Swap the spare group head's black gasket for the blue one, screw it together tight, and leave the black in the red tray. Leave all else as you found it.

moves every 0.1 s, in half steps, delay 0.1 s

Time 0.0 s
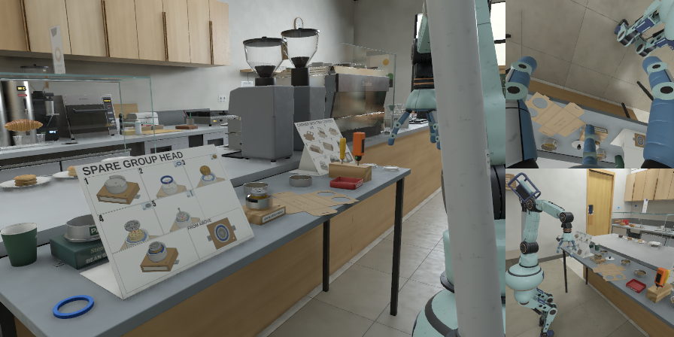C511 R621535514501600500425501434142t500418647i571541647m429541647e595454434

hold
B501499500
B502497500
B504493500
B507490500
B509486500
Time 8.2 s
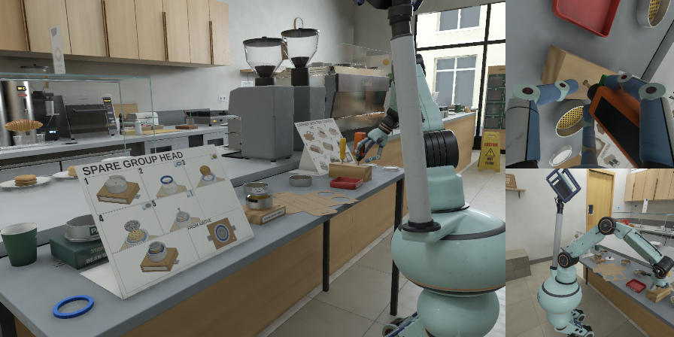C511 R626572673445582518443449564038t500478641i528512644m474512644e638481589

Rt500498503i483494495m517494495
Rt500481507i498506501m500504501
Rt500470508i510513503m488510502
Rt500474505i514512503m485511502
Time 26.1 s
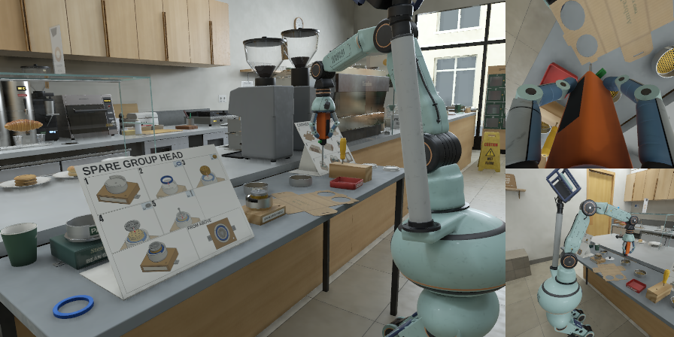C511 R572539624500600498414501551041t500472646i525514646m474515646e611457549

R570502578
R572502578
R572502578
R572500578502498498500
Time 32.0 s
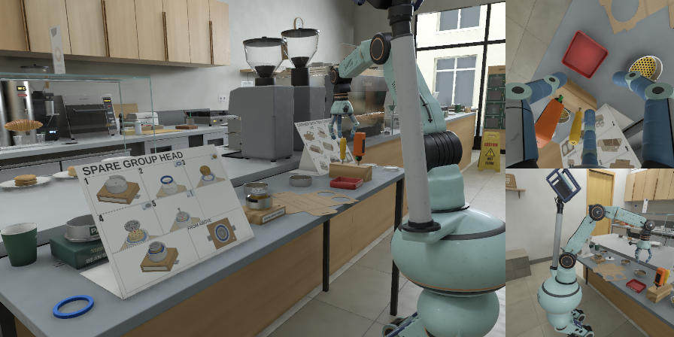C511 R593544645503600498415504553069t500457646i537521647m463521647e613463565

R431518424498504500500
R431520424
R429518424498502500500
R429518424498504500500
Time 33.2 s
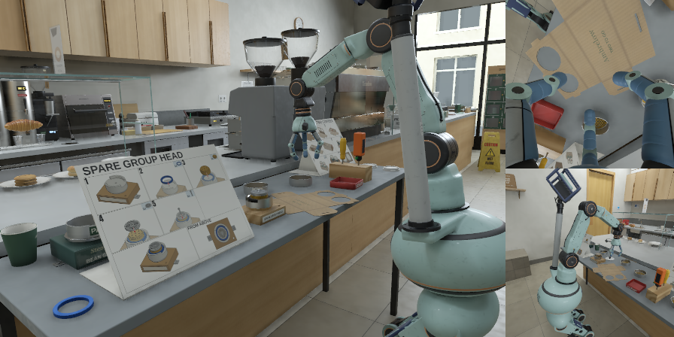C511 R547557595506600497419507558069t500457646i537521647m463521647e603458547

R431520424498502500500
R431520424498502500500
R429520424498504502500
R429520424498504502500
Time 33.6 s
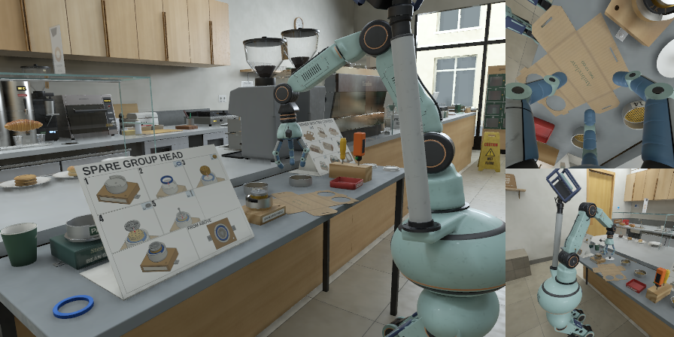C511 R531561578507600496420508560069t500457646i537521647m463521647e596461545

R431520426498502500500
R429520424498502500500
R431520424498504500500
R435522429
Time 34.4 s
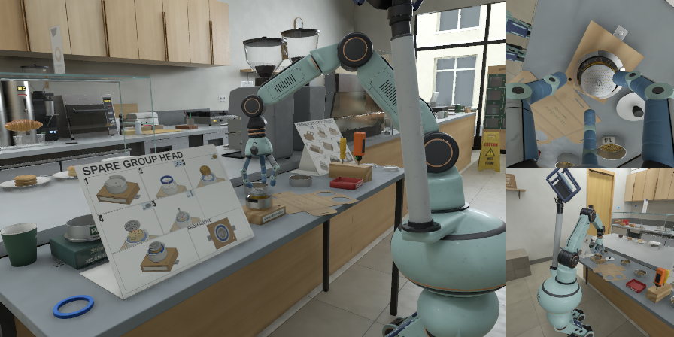C511 R504570549507600495423509563069t500457646i537521647m463521647e576470539

hold
hold
R500516500
R502530500
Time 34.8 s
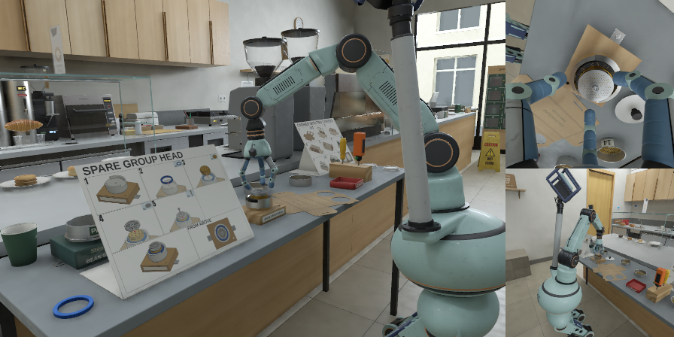C511 R504571549507600495423509564069t500457646i537521647m463521647e576470539

R502530500
R500524500
R500522500
R500520500
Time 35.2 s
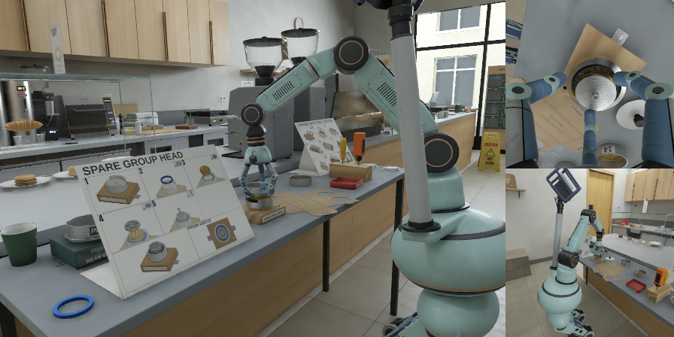C511 R504577549507600495423509564069t500457646i537521647m463521647e574472540

R500512500
hold
Rm499500500
Rt500505500i495497500m500500499
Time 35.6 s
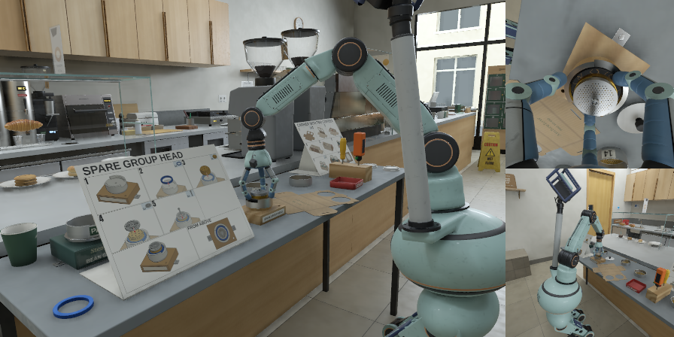C511 R504579549507600495423508564069t500457646i538521646m463521647e573473540

Rt500502500i497499500m503498500
Rt500505500i492496499m508495499
Rt500503499
Rt500505499i491495498m509495498
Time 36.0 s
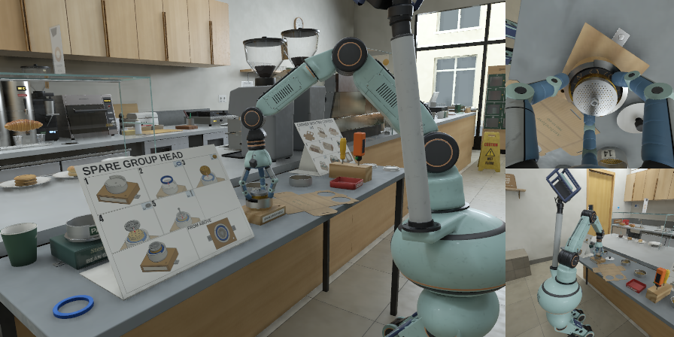C511 R504579549506600495423508564064t500461646i536520646m465520646e573473540

R502504498t500505499i490495498m510495498
Rt500505499i488495498m511495498
Rt500505499i487494497m512494497
Rt500504499i486494497m514494497
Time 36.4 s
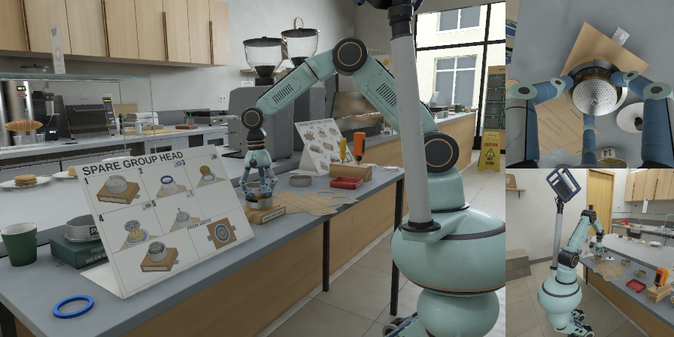C511 R504579549506600495423508564059t500466645i536519646m466518646e573473540

Ri485493497m515493497
Rt500503499i484493496m516493496
Rt500503500i483492496m517492496
Rt500504499i481492495m518492495
Rt500504499i480491495m519492495
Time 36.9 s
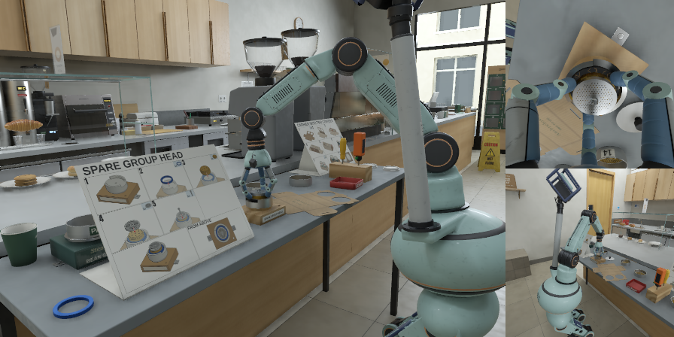C511 R503579549506600495423508564055t500472644i536518646m466517646e573473540

Rt500504498i479490494m520491494
Rt500505498i478490493m521490493
Rt500506498i477489493m523490493
Ri476489492m524489492
Rt500507497i475488491m525489491
Rt500508497i474487491m526488491
Rt500509497i473487490m527487490
Ri472486489m528487489
R502500498t500510497i471486489m529486489
R500496500t500511496i470485488m530486488
R500492500t500512495i469485487m531485487
R500490500t500513494i468485486m532485486
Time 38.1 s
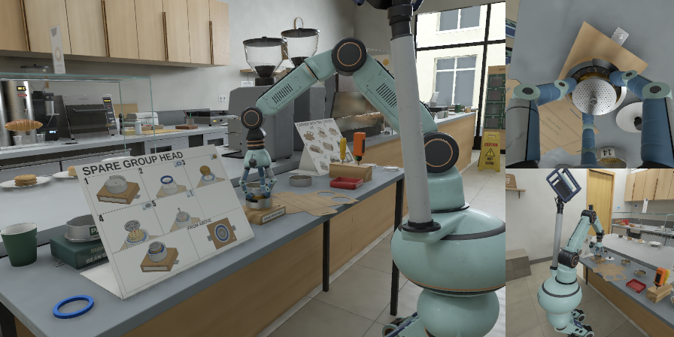C511 R503579549506600495423508564054t500472644i536517646m466516646e573473540

R500488500
R500488500
Rt500513495
hold
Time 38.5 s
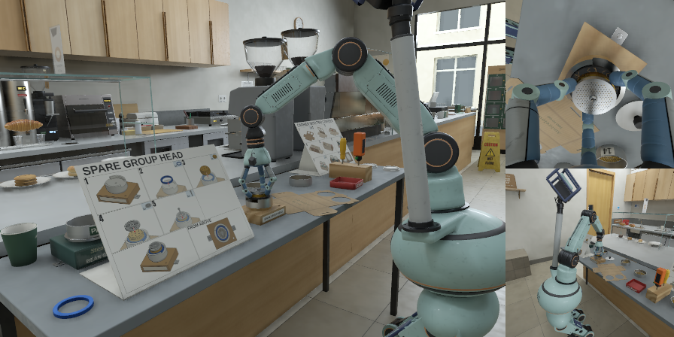C511 R503578549507600495423509564054t500472644i536517646m466516646e573473540

R500494500
R500492500
hold
hold
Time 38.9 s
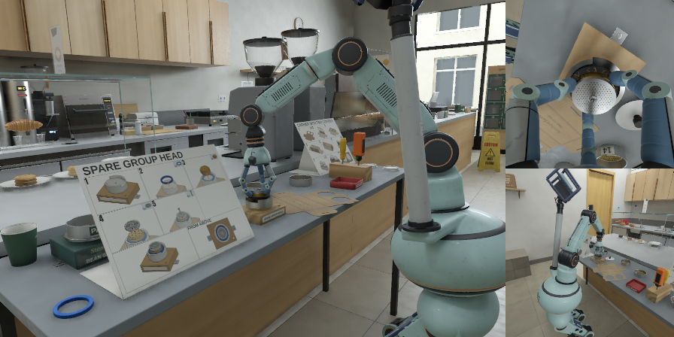C511 R503577549507600495423509564054t500472644i536517646m466516646e573473540

R500494500
R500492500
R500486500
R500480500
R500470500
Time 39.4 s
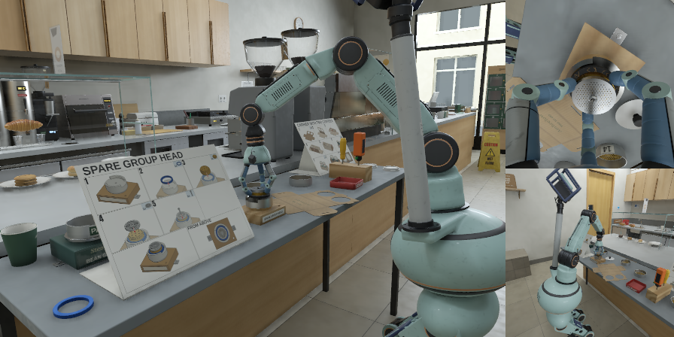C511 R503576549507600495423509564054t500472644i536517646m466516646e574472540

R500468500
R502478500
hold
R500496500
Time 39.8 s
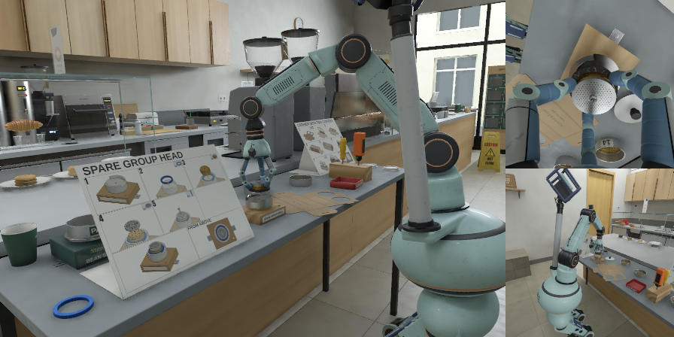C511 R503571549507600495423509564054t500472644i536517646m466516646e576471539

hold
R504496503
R522498519500504500500
R541498540500510500500
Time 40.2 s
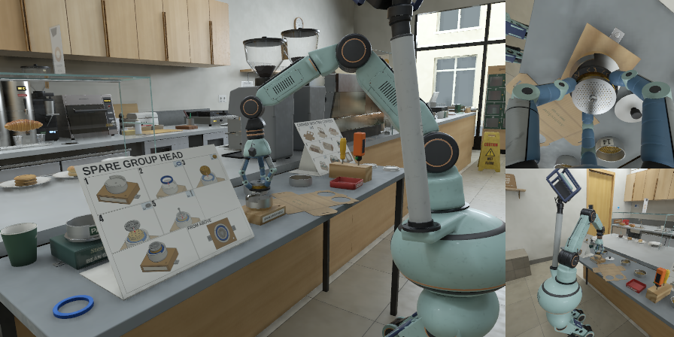C511 R504571550507600495423509564054t500472644i536517646m466516646e576471539

R555498556500512500500
R564498563500514500500
R566498565500514500500
R566498567500514500500
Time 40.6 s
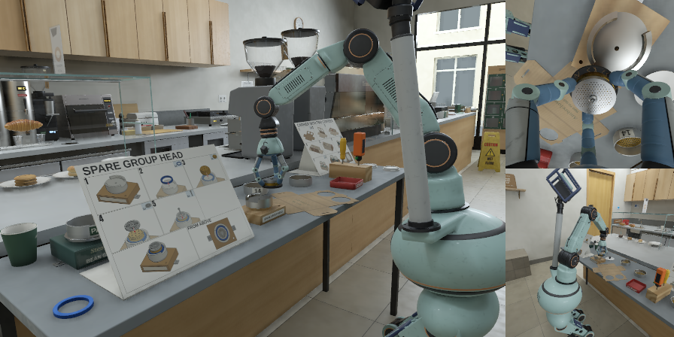C511 R517571562506600494430509571054t500472644i536517646m466516646e583467543

R566498565500514500500
R566498565500514498500
R566498565502516498500
R566498567502516500500
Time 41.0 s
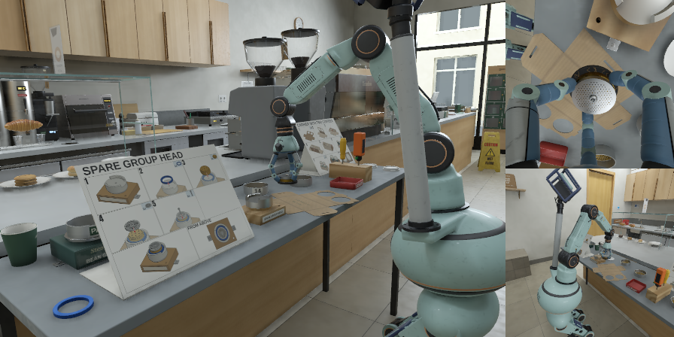C511 R531572576505600492438509578054t500472644i536517646m466516646e591463547

R568498566502514500500
R568498566500514498500
R566498565500514498500
R564500565502514498500
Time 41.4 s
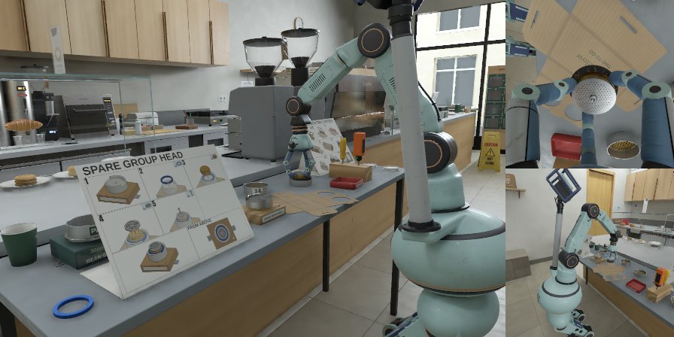C511 R546572591505600492447509585054t500472644i536517646m466516646e598461550

R566498565502514500500
R568498566500516500500
R566498565500516498500
R564500565502514498500
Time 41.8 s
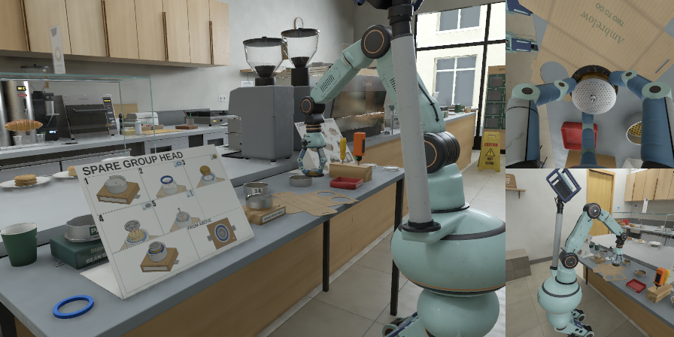C511 R561572605503600491457509590054t500472644i536517646m466516646e602461554

R566500565502514500500
R566498565502514500500
R566498567502514498500
R566500565500514498500
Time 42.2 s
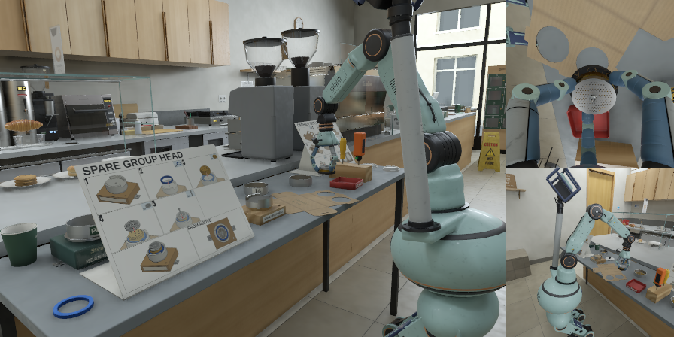C511 R575573619502600492467509594054t500472644i536517646m466516646e606462559

R566500565500516498500
R566500565502516500500
R564508563502514500500
R561520559500514498500
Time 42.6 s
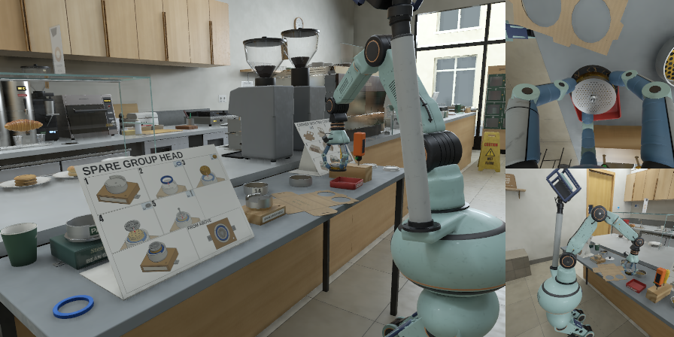C511 R590574634501600491479509597054t500472644i536517646m466516646e609466567

R541532542500510498500
R523536523
R509522509
hold
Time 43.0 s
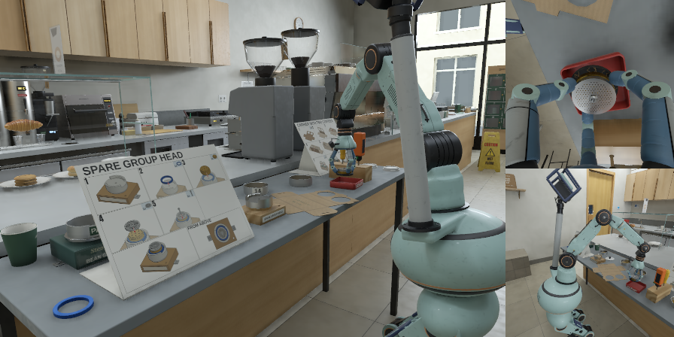C511 R598581642502600491484510598054t500472644i535517646m466516646e611471576

R500496500502500500500
hold
R502498500
R511504508500498500500
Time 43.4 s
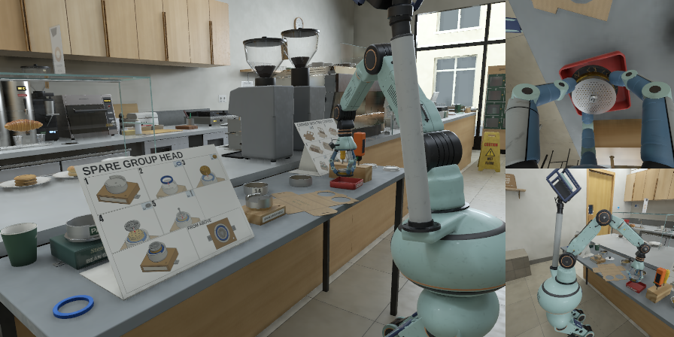C511 R598581642502600491484509598054t500472644i536517646m466516646e611471576

R522514517500496500500
R518530515500496500500
R507542505
R502540500
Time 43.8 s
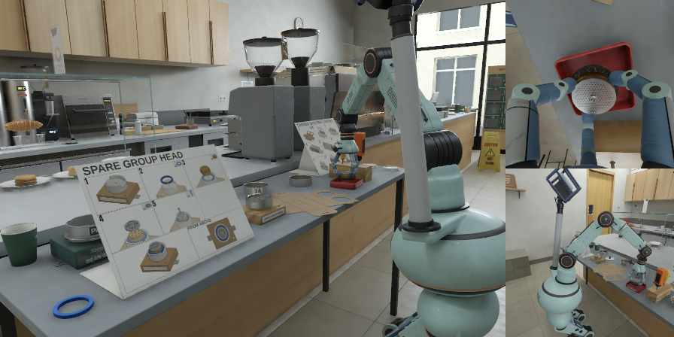C511 R601587644502600491482509598054t500472644i536517646m466516646e612474580

R500530498
R500520500
R500516500i468485487m531486486
Rt500507497i475490491m524490491
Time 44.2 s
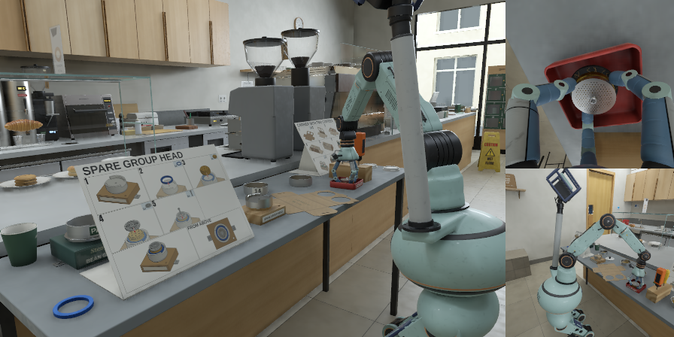C511 R601594644502600491482509598054t500472644i536517646m466516646e611477583

Rt500495501i490498498m508499498
Rt500486502i501505500m497505500
Rt500485502i503506500m496507500
R500502500i503507500m495508500
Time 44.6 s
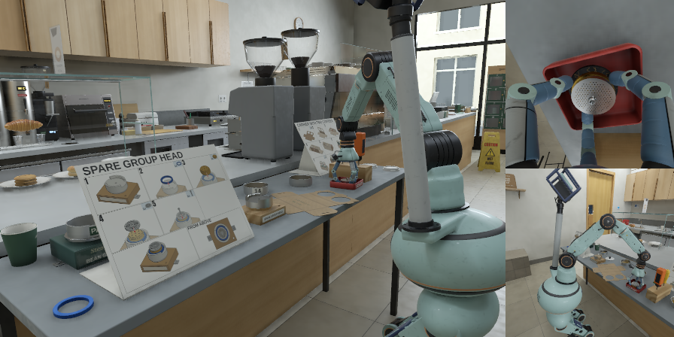C511 R601594644502600492482509598061t500463646i535518646m465516646e611477583

Rt500496501i504506501
Ri501502500m499502500
Ri500499500
hold
Rm499501501
hold
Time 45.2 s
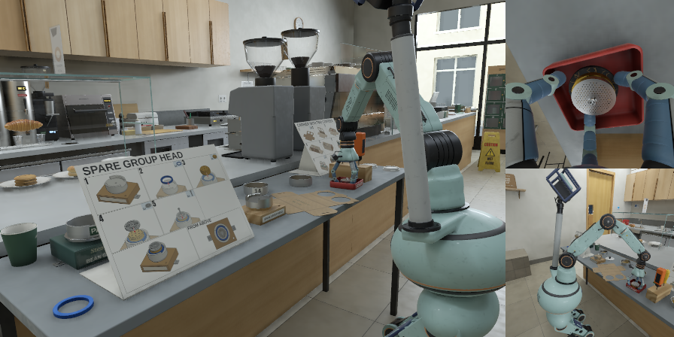C511 R601594644502600491482509598072t500456647i538522646m462522647e611477583

hold
R500496500502500500500t500503500i497498500m503499500
R500492502504500501500t500506499i493496499m507496499
R497494504510500503500t500509498i489494498m511493497
R497502504514500504500t500500499i500500501m499500500
R500506502510500501500t500497501i503502501
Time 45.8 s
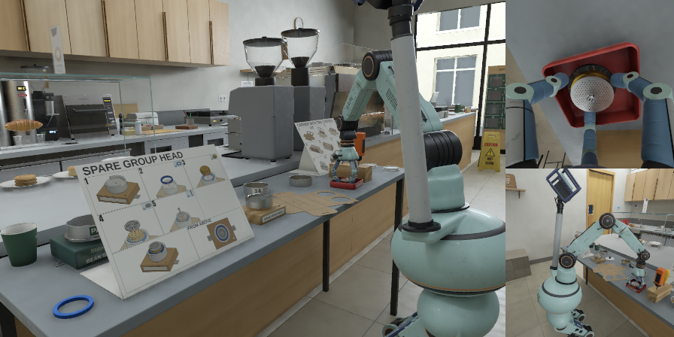C511 R601593645501600495482505598060t500461646i533519646m468519646e611476582

R500508502t500496501i505503501m495504501
Rm498502500
Ri501501500
R500500500t500505500i496497500m504498500
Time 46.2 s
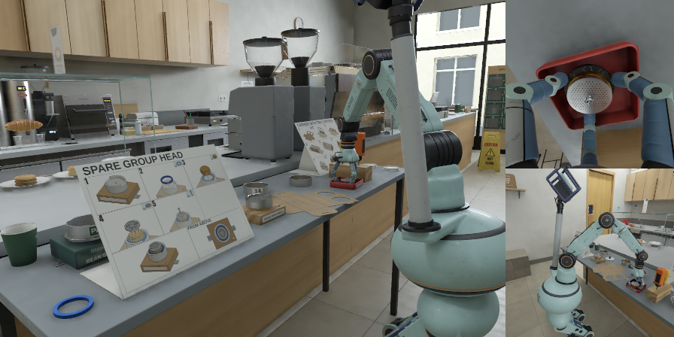C511 R601594646500600500482500598067t500459647i536521647m464521647e611475581

Ri496497500
Rt500505500i496497500
Rt500501500i499500500m501499500
Rt500504499i495497499m505497499
Rt500505498i492496498m507496498
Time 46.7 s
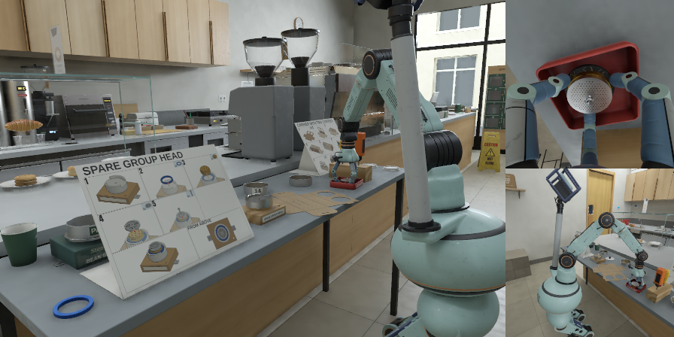C511 R601594646500600500482500598059t500463646i533519647m467519646e611475581

hold
Rt500506499i491495498m508495498
Rt500507499i491495498m509495498
Ri490495498
R500502500500500500500
hold
Rt500506499i491495498
Rt500504499i493496498m507497499
Ri494497499m505498499
Rt500503499i495498499m504498499
Rt500502499i496498499
R500500498502500500500m503499499
R500498498504500501500t500502500i497499500
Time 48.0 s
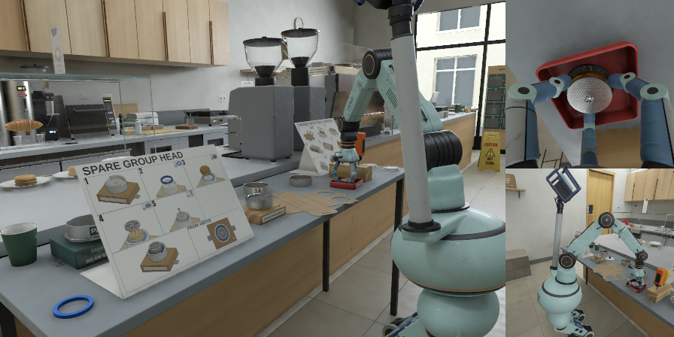C511 R601594646500600500482500598056t500464646i532518646m468518646e611475581

Ri497499499
Rm502499500
R500498500t500501500
hold
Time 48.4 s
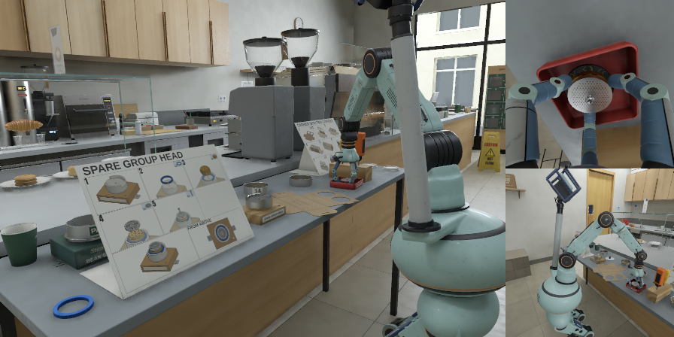C511 R601594645500600502482498598056t500465646i531518646m469518646e612474580

Ri499499500
Rt500503499i497498499m503498499
Rt500508498i491494498m509494497
Rt500513496i484490494m516490494
Rt500515495i481489493m519489493
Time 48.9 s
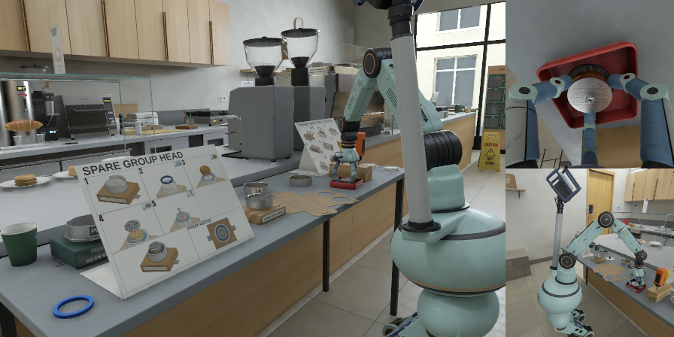C511 R601594645500600502482498598054t500465646i530517646m469517646e612474580

hold
R500498500
R500496500m517490494
R500494500i483490494
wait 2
